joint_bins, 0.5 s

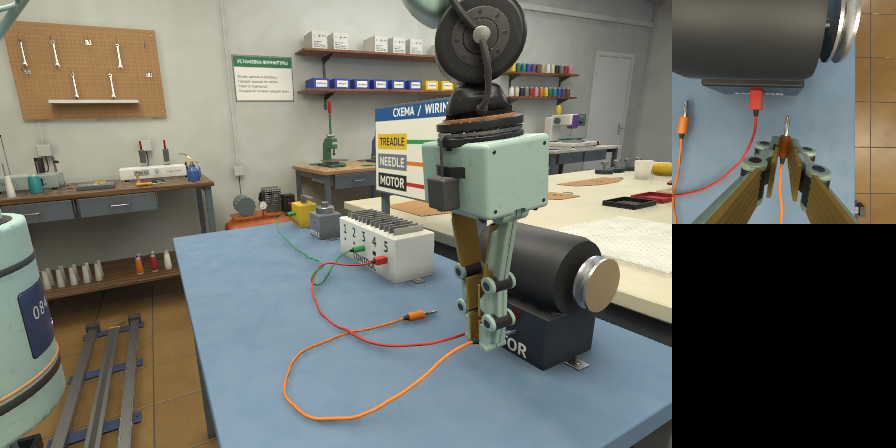R joints 36 48 100 6 27 -34, 712 -474 82, 10 -1 -100, -12 -99 0, 13. Torso joints 161. Camera 358 -787 334, 42 88 -24, 90 -44 -4

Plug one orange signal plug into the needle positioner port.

102 113 158 129 113 147 0 128
